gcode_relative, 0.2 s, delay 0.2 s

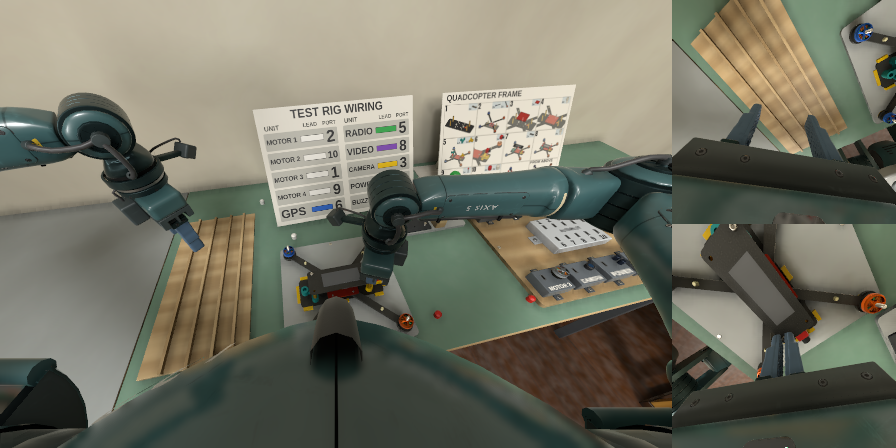R 336 -73 69, 0 1 -100, 97 -25 0, 5. L 377 286 149, 1 0 -100, -58 -81 -1, 62. Base. Head 0 48. Camera 108 0 479, 67 0 -74, 0 -100 0

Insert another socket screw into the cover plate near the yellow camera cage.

T1 G91 G1 X-1.1 Y-0.7 Z0.2 A0.0 B0.0 C0.0 S0.0
